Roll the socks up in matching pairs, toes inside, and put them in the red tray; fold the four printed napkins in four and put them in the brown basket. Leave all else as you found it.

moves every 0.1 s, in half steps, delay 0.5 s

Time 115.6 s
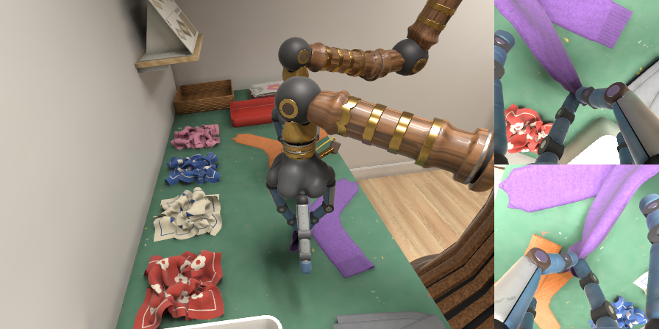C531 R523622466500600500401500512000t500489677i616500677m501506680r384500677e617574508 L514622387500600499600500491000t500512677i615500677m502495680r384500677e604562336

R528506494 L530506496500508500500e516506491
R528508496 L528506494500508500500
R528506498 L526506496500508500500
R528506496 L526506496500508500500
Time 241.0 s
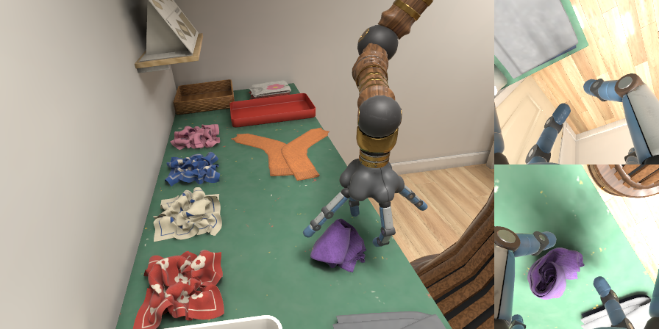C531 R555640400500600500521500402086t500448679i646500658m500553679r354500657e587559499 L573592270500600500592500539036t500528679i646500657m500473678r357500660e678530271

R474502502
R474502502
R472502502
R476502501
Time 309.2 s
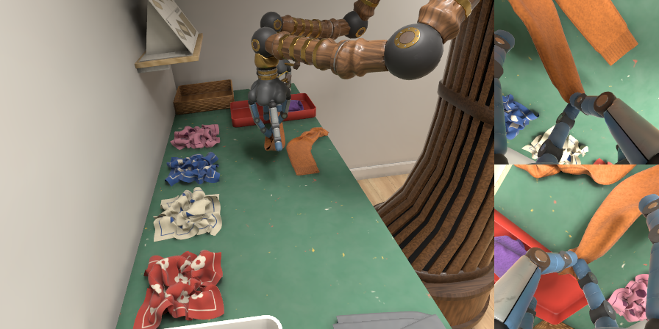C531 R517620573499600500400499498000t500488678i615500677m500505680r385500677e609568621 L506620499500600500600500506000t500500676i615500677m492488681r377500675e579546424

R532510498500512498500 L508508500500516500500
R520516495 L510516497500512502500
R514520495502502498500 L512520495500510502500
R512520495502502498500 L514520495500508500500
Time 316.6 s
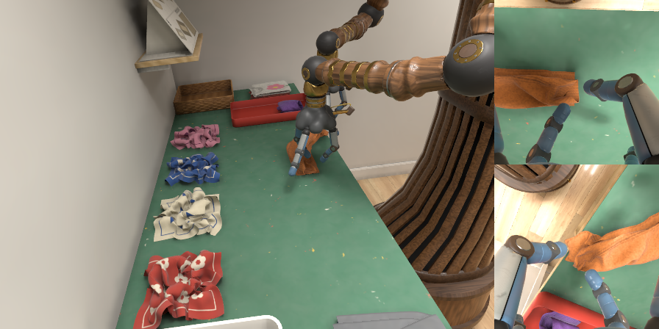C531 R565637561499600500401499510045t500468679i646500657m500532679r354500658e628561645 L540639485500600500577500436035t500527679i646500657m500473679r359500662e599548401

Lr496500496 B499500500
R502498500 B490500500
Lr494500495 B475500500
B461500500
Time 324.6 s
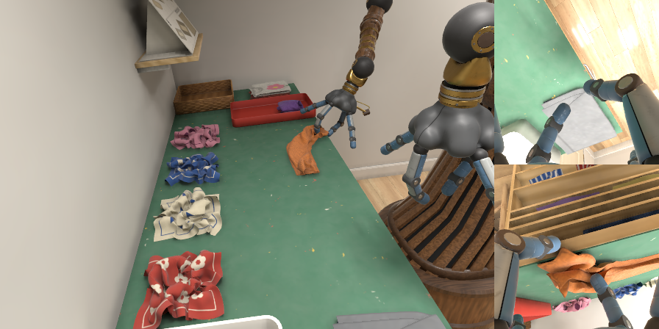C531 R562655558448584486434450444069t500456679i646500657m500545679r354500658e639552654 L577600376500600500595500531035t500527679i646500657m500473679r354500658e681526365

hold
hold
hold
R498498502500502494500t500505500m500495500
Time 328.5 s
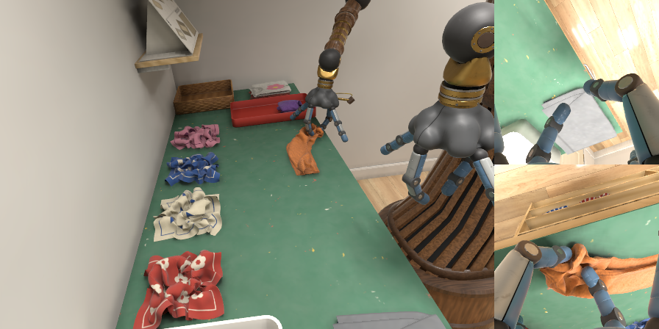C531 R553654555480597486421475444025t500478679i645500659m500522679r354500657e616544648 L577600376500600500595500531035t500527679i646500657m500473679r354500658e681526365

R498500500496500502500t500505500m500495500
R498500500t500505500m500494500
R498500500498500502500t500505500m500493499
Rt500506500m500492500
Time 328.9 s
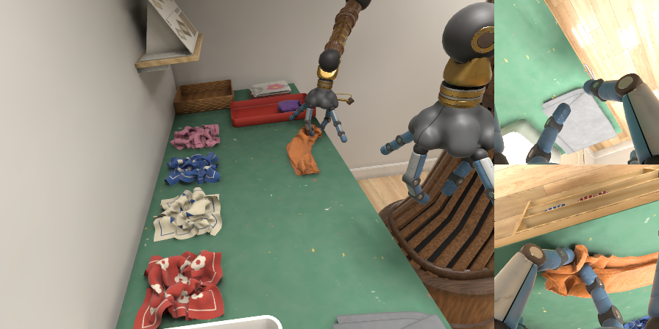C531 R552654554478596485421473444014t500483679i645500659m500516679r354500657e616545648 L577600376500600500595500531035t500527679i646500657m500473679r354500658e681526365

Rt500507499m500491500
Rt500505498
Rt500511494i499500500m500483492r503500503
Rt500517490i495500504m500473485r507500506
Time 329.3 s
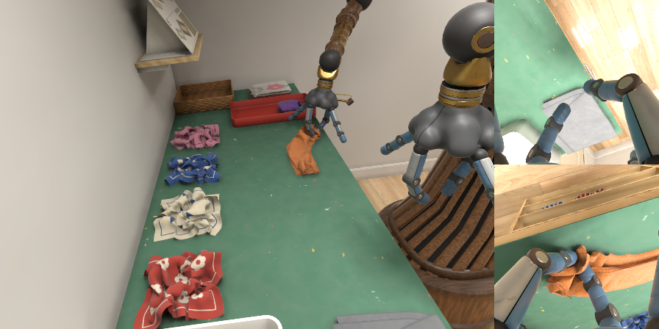C531 R552654554477596483422471445005t500488680i645500659m500512680r354500657e617545648 L577600376500600500595500531035t500527679i646500657m500473679r354500658e681526365

Rt500521487i492500507m500468481r507500506
Ri493500506r508500506
Ri494500504r508500506
R500500500i495500504r508500506
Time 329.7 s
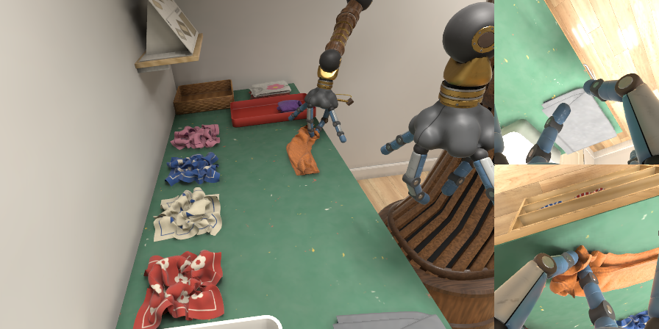C531 R551654554476596483422471445001t500489681i645500659m500510684r354500657e617545648 L577600376500600500595500531035t500527679i646500657m500473679r354500658e681526365

R496492498506498492500i497500502r508500505
R494484496513494483500r508500505
R492482494517492481500r508500505
R492480494517494479500i498500501r508500505
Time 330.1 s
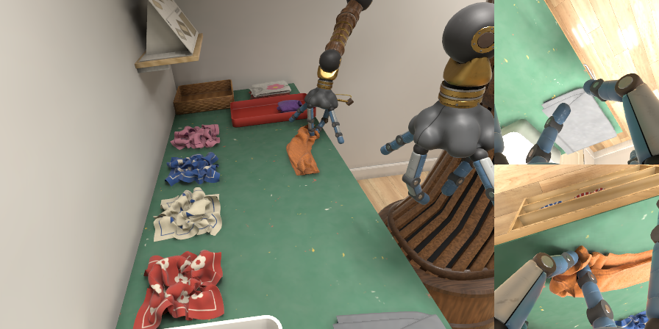C531 R551654554476596483422471445000t500489681i635500667m500509683r362500664e617545648 L577600376500600500595500531035t500527679i646500657m500473679r354500658e681526365

R490482493517494477500r507500504
R487484491519492477500i497500501r504500502
R487486489521492477500i497500502r502500501
R485486489521492477500i496500502r502500501
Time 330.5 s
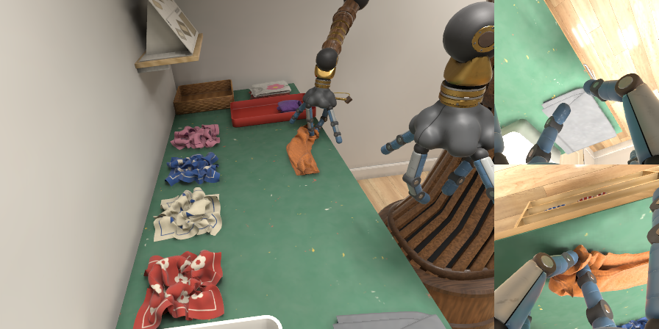C531 R551652553484598488422480441000t500489681i629500671m500509683r372500671e608542644 L577600376500600500595500531035t500527679i646500657m500473679r354500658e681526365

R485488489521492477500i495500503
R487490491519494479500i497500501
R494492494511496487500i497500501r501500500
hold
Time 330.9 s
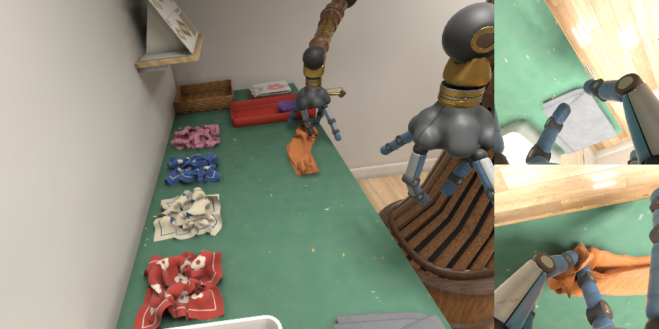C531 R548648552501600501423502436000t500489681i626500672m500509683r380500675e594537633 L577600376500600500595500531035t500527679i646500657m500473679r354500658e681526365

Ri496500502r501500500
Ri496500502r503500501
hold
hold
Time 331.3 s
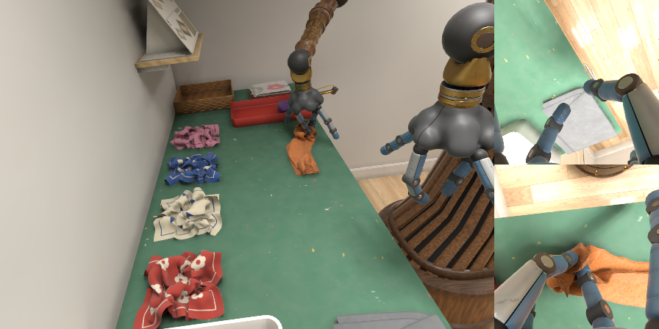C531 R546646549517597515429523434000t500489681i621500675m499509683r381500676e584535619 L577600376500600500595500531035t500527679i646500657m500473679r354500658e681526365

R494500494510496493500i498500500
R487502489517494485500
R485502483521492481500
R487502485521492481500
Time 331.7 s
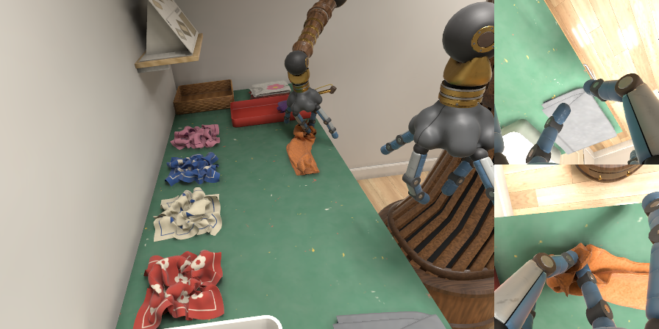C531 R546646550518597516429524433000t500489681i618500677m499509683r384500677e584535619 L577600376500600500595500531035t500527679i646500657m500473679r354500658e681526365

R487500485519492481500
R487502487519492483500
R489504487517494487500
R493508488515494489500
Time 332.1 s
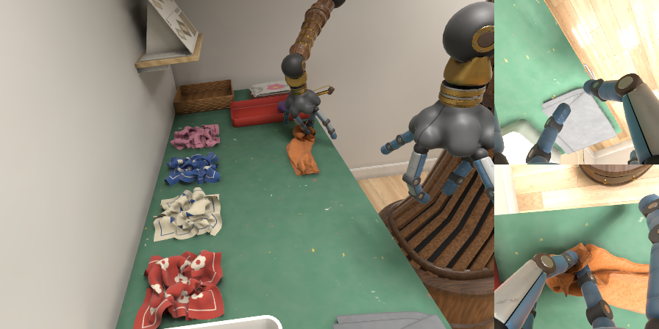C531 R544646548525594525434535434000t500489681i615500677m499508683r385500677e578534605 L577600376500600500595500531035t500527679i646500657m500473679r354500658e681526365

R493510490514494491500
R493510490512494491500
R494506492510494493500
R498504494508494496500e545508373
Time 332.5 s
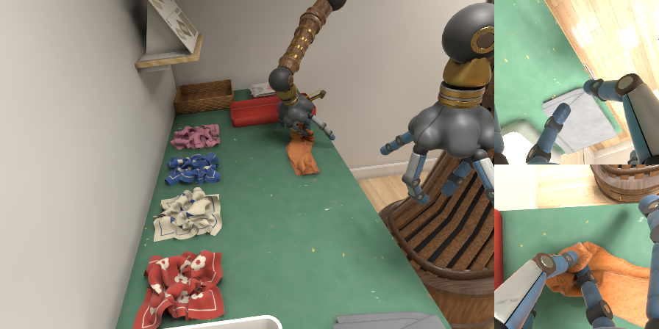C531 R541647545536584540444554437000t500489681i615500677m499508683r385500677e575533582 L577600376500600500595500531035t500527679i646500657m500473679r354500658e681526365

R504500500506496500500e544510393
Re529506440
L502498504
hold
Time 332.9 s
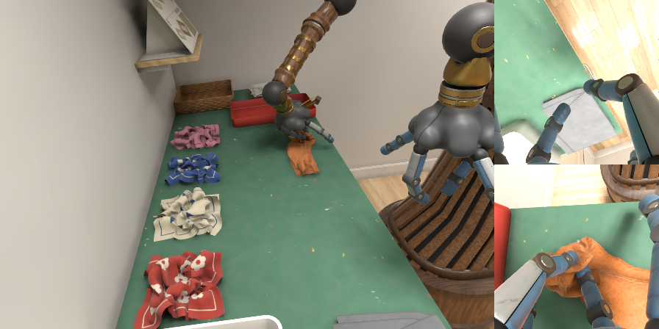C531 R539649543541577549451564440000t500489681i615500677m499508683r385500677e580534557 L577600376500600500595500531035t500527679i646500657m500473679r354500658e681526365

hold
R506494504500500500500
hold
R506496504t500521488i501500500m501470482r499500500e496500504
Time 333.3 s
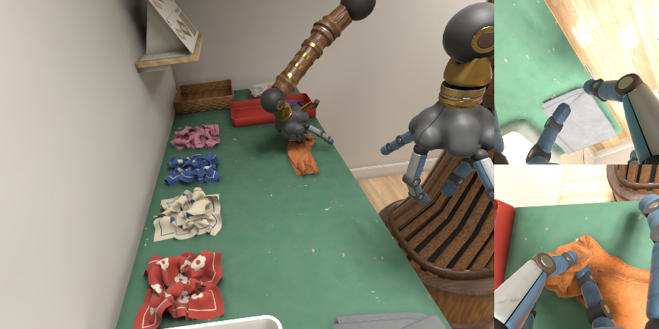C531 R539649542542575552453567442000t500489681i615500677m499508683r385500677e586535544 L577600376500600500595500531035t500527679i646500657m500473679r354500658e681526365

R502500504496500502500t500511492i508500496m501482489r492500496e477498545
R500498506492500506500t500492497i517500491m501505495r483500491e457494591
R504494508490500507500t500481499i522500487m501516495r478500486
R509496510488500509500t500478500i517500489m501528499r480500486
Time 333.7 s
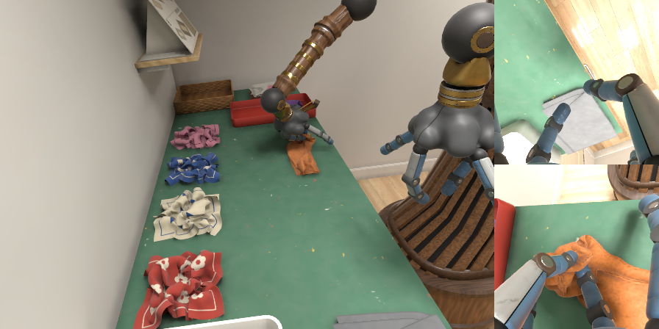C531 R538649542541575552453567442000t500489681i615500677m499508683r385500677e586535543 L577600376500600500595500531035t500527679i646500657m500473679r354500658e681526365

R508496506485500511500t500484500i513500490m500525500r485500489
R502496502481500513500t500494499i510500492m500517500r491500493
R500500498479500513500m500510500
R500500498479500515500t500501500
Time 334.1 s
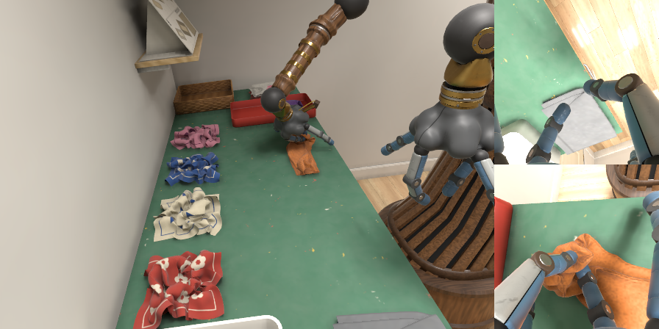C531 R538650542539577550452563440003t500486679i627500671m500508680r373500671e578534561 L577600376500600500595500531035t500527679i646500657m500473679r354500658e681526365

R498500498477500515500t500503499i500500501m500499500
R498500498477500515500t500509497i494500505m500488496r501500501e504498570
R498500498477498515500t500514494i493500506m500479492r505500504
R498498498477498517500t500512494i490500508m500481492r509500507
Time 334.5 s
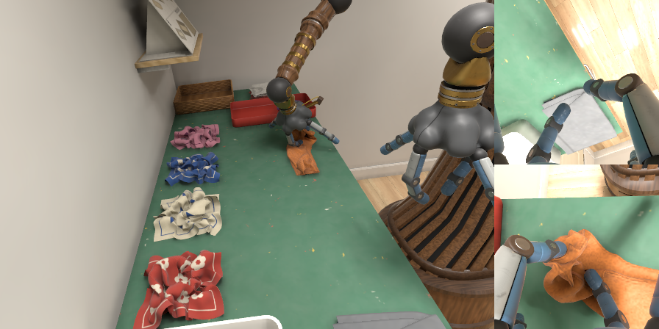C531 R538650542531586541447551432047t500467679i644500659m500533678r354500658e575534582 L577600376500600500595500531035t500527679i646500657m500473679r354500658e681526365

R500498496477500515500t500506497i493500505m500490496r509500507
R500496496477500515500t500499502i495500503m500501502r508500506
R500496498477500517500t500496504i498500501m500507505r508500505
R500496498477498517500t500487506i515500489m500517508r490500492
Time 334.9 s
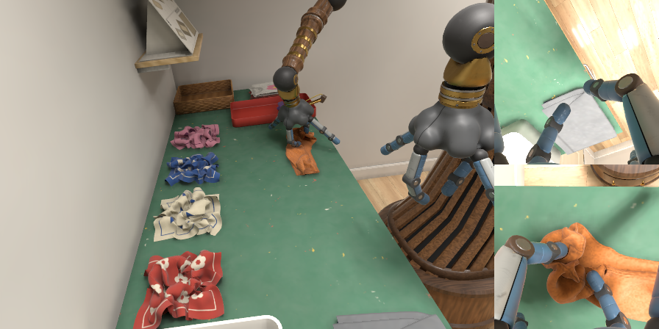C531 R537650540519595526442532425037t500473677i642500661m500529676r357500661e577533599 L577600376500600500595500531035t500527679i646500657m500473679r354500658e681526365

R500496498477498515500r485500488
R498496498477500515500t500492502r487500490e529508548
R500498498479500515500t500497500i507500494r494500495
R500500500485498511500i505500496r498500498
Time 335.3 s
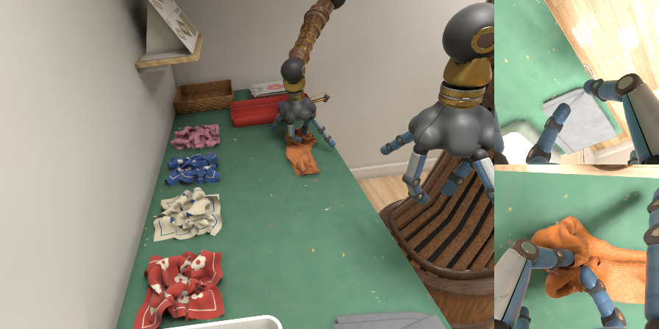C531 R536650539507599510440512421018t500480674i627500672m500517672r368500669e582535614 L577600376500600500595500531035t500527679i646500657m500473679r354500658e681526365

R502504502i505500496
R500504502
R502504500i504500496r497500497
R502504502
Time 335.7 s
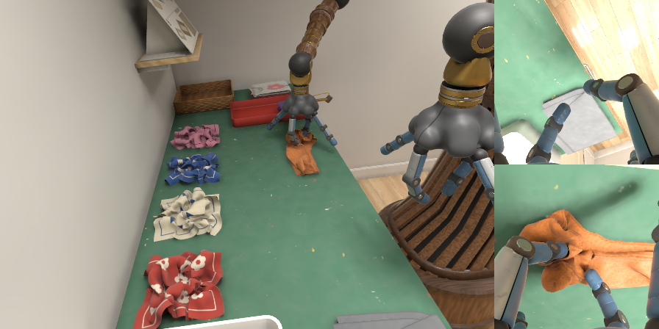C531 R535650537494600493440491420044t500468679i640500663m500532679r355500659e589537625 L577600376500600500595500531035t500527679i646500657m500473679r354500658e681526365

hold
hold
hold
hold
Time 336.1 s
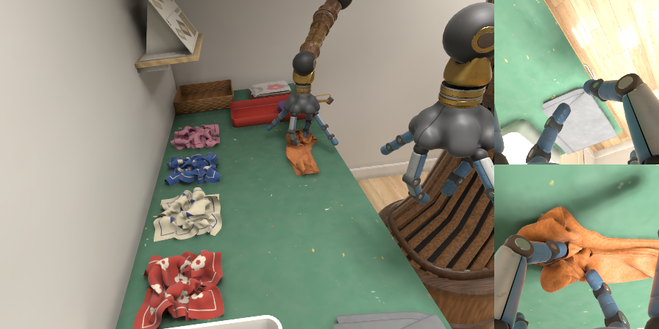C531 R535651537491599488441485420046t500467679i644500659m500533679r357500660e591538626 L577600376500600500595500531035t500527679i646500657m500473679r354500658e681526365

hold
R502490502
R502482502
R502478502
R502478502
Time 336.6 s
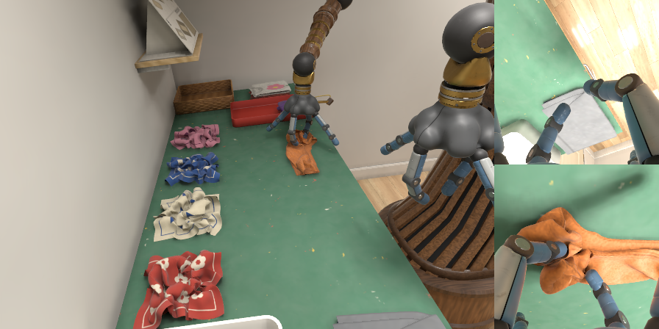C531 R535651537491599488441486420046t500467679i646500657m500533679r357500660e591538626 L577600376500600500595500531035t500527679i646500657m500473679r354500658e681526365

R502480504
R502480504
R502480502
R502482502
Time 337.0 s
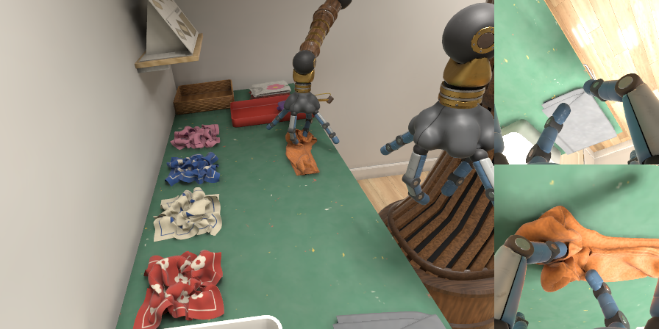C531 R535648537491599488441485420046t500467679i646500657m500533679r357500660e591538628 L577600376500600500595500531035t500527679i646500657m500473679r354500658e681526365

R502488502
hold
hold
hold
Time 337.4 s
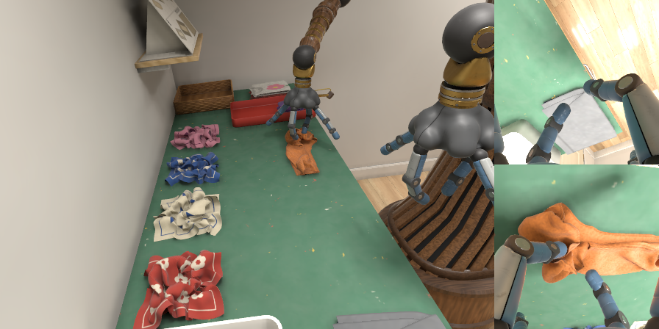C531 R535644537491599488441485420046t500467679i646500657m500533679r357500660e590536629 L577600376500600500595500531035t500527679i646500657m500473679r354500658e681526365

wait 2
R502498504 B500501500
R504498508 B501503500
R507500512 B502504500
R507500514 B502506500
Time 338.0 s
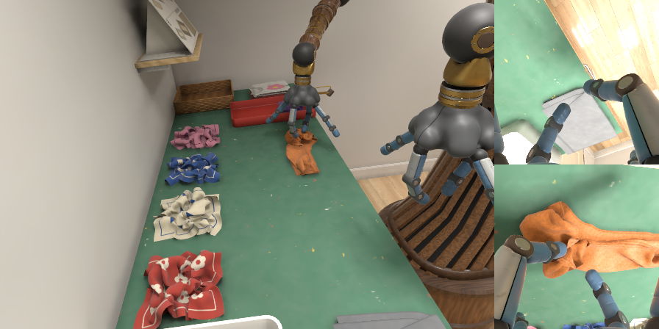C531 R535642537491599488441486420046t500467679i646500657m500533679r357500660e590535630 L577600376500600500595500531035t500527679i646500657m500473679r354500658e681526365

R505500516 B503507500
R507498518 B504508500
R509498522e503494512 B504509500
R509498524e503492514 B505510500
R509498526 B505511500
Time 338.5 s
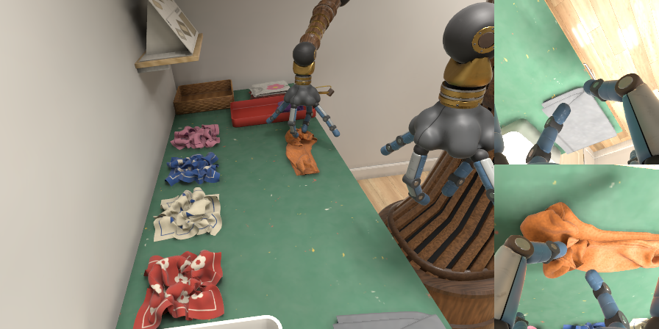C531 R535642537491599488441485420046t500467679i646500657m500533679r357500660e591535630 L577600375500600500595500531035t500527679i646500657m500473679r354500658e681526363

R510500527 B505512500
R512500527 B506513499
R512498527 B507513499
R512498529 B506514500
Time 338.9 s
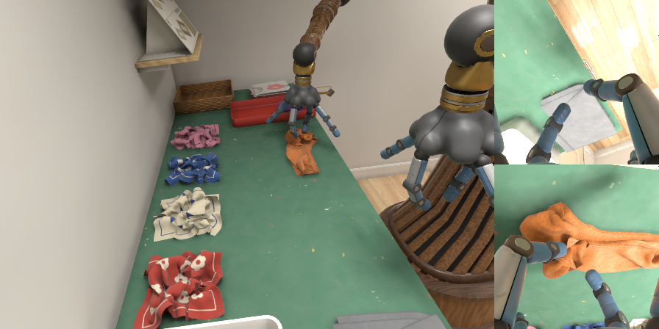C531 R535642537491599489441486420046t500467679i646500657m500533679r357500660e591534629 L575600371500600500595500531035t500527679i646500657m500473679r354500658e679526359

R512500533 B506515500
R514500533 B507515500
R514498531 B507515500
R512498533 B507515500
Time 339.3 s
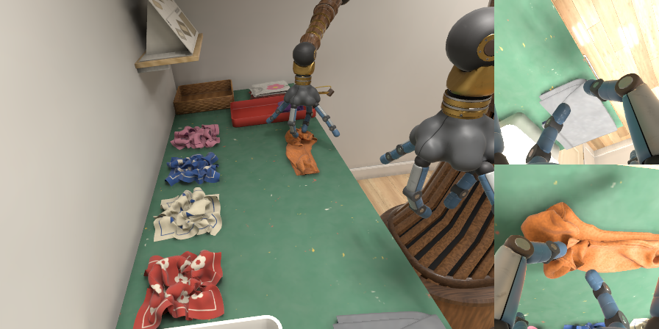C531 R535642538491599488441485420046t500467679i646500657m500533679r357500660e592534629 L573600365500600500595500531035t500527679i646500657m500473679r354500658e677526353

R512500533e509490520 B507515499
R512500531e507490520 B507514500
R512498531 B506514500
R514498531 B506514500
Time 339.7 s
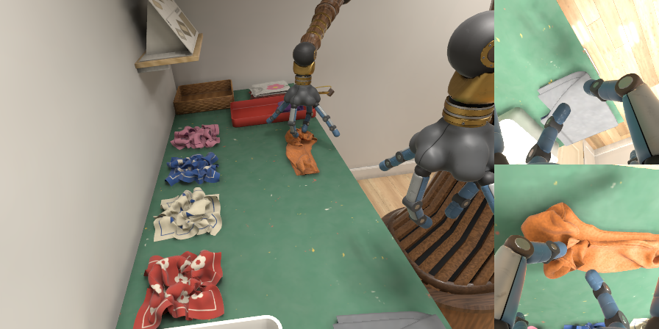C531 R535642537491599488441485420046t500467679i646500657m500533679r357500660e593533627 L571600359500600500595500531035t500527679i646500657m500473679r354500658e674526346

R512498527 B506513499
R510500525 B506512500
R510500525 B505511500
R510500525 B505510500
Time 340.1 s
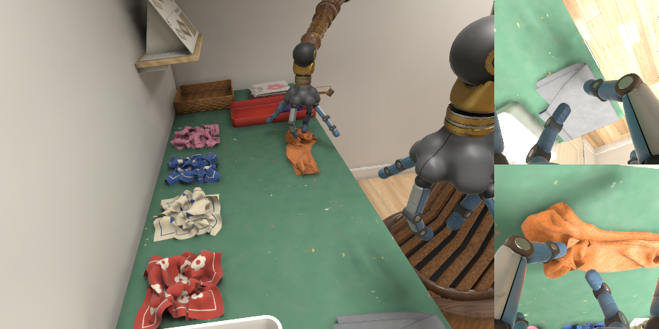C531 R535643538491599488441485420046t500467679i646500657m500533679r357500660e594531626 L568600352500600500595500531035t500527679i646500657m500473679r354500658e672526340

R509498523 B504510500
R509498517 B504509500
R507498514 B503507500
R505500514 B503506500
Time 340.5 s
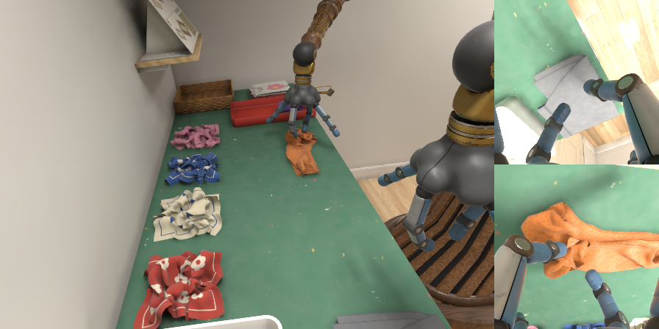C531 R535642538491599488441485420046t500467679i646500657m500533679r357500660e595530624 L566600346500600500595500531035t500527679i646500657m500473679r354500658e669526334

R505500512 B502505500
R504500508
R504500506 B501501500
hold
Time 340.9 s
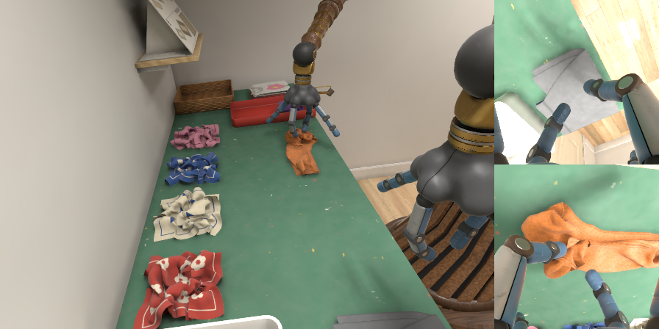C531 R535642538491599488441485420046t500467679i646500657m500533679r357500660e596529623 L564600342500600500595500531035t500527679i646500657m500473679r354500658e668526330

hold
hold
hold
R502498502
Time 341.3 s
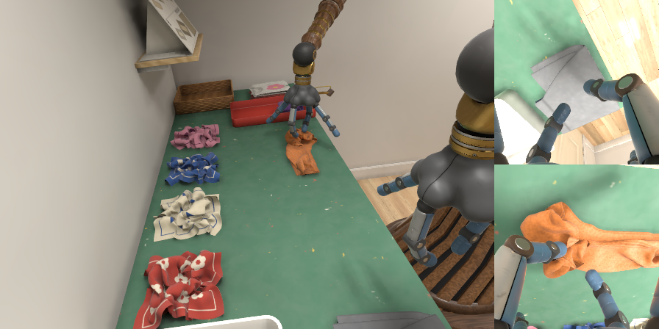C531 R535643538491599489441486420046t500467679i646500657m500533679r357500660e597529623 L563600340500600500595500531035t500527679i646500657m500473679r354500658e667526329

Re498504500 L502496502e494504498
R502498502e496508502 Le494508496
Re496512504 Le494512494
Re494514506 Le494516492
Re494516508 Le494520492
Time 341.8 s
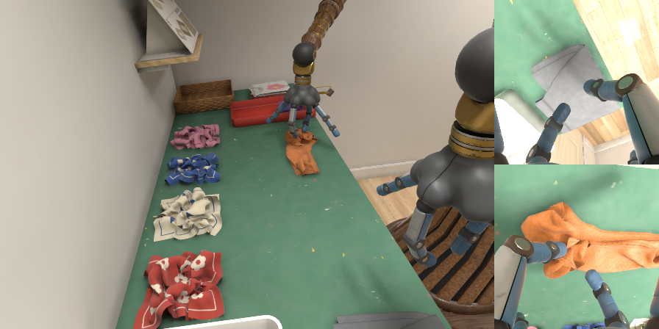C531 R535642538491599488441486420046t500467679i646500657m500533679r357500660e597529623 L563600341500600500595500531035t500527679i646500657m500473679r354500658e667526329

Re494518508 Le494522492
Re494520508 Le491522490
Re494520508 Le491522490
Re494520508 Le491522490
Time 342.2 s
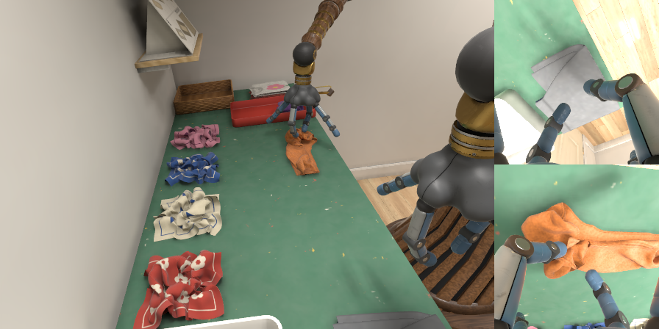C531 R535642538491599489441486420046t500467679i646500657m500533679r357500660e597531624 L563600341500600500595500531035t500527679i646500657m500473679r354500658e667529328

Re494518506 Le492520492
Re494514504 Le492516494
Re494512502 L502500502e492512496
R502502500 Le494508496
